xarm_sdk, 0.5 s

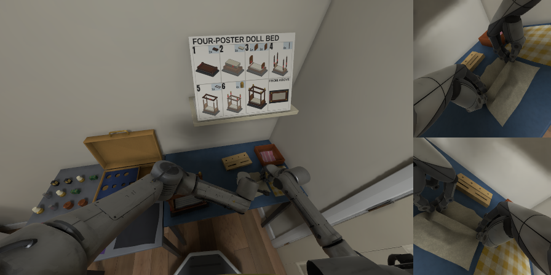R 516 -375 25, -2 6 -100, 98 20 -1, 0, tips 18 48 132, 26 60 135, 6 56 133, -11 47 60. L 485 -244 20, -2 -5 -100, -98 20 1, 0, tips 19 -49 131, 26 -62 135, 6 -58 133, -11 -47 60. Base. Head -4 45. Camera 136 -9 784, 70 -5 -71, -7 -100 0
right.set_servo_cartesian([516.5, -375.0, 24.9, -179.4, -3.4, 101.7])
right.set_gripper_position(0)
right.move_thumb(18.2, 47.5, 132.3)
right.move_index(25.8, 59.5, 134.7)
right.move_middle(6.0, 56.3, 132.8)
right.move_ring(-11.5, 47.0, 60.4)
left.set_servo_cartesian([484.8, -243.9, 19.8, 179.3, -3.0, -101.4])
left.set_gripper_position(0)
left.move_thumb(18.5, -48.7, 131.0)
left.move_index(25.8, -61.5, 134.9)
left.move_middle(6.4, -58.0, 133.2)
left.move_ring(-10.7, -46.8, 60.2)
base.move(0.0, 0.0, 0.0)
head.move(-3.9, 45.0)

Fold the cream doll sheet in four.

right.set_servo_cartesian([520.2, -374.8, 45.4, -179.9, -3.8, 103.9])
right.move_thumb(19.2, 63.4, 125.3)
right.move_index(23.7, 50.3, 131.3)
right.move_middle(5.8, 51.3, 130.0)
right.move_ring(-11.5, 47.1, 60.5)
left.set_servo_cartesian([494.0, -243.0, 45.8, 179.2, -3.0, -99.1])
left.move_thumb(19.0, -61.7, 126.0)
left.move_index(23.8, -51.5, 130.7)
left.move_middle(5.6, -51.2, 130.4)
left.move_ring(-10.7, -46.2, 60.3)
